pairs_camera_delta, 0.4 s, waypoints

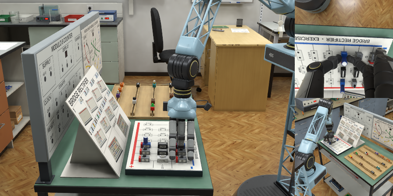R 118 159 1226, -1 95 32, -5 32 -95, 10, tips 0 -17 173, 30 102 174, 0 16 176, -30 109 170. Camera 630, -1 -94 -35

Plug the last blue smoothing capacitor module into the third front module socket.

position x=+0 y=-1 z=-1 rotation rx=+0.9 ry=+0.1 rz=-0.6 grip=-10 thumb thumb_x=+0 thumb_y=+9 thumb_z=-4 index index_x=+0 index_y=+2 index_z=-1 middle middle_x=+0 middle_y=-15 middle_z=-6 ring ring_x=+0 ring_y=+1 ring_z=+0
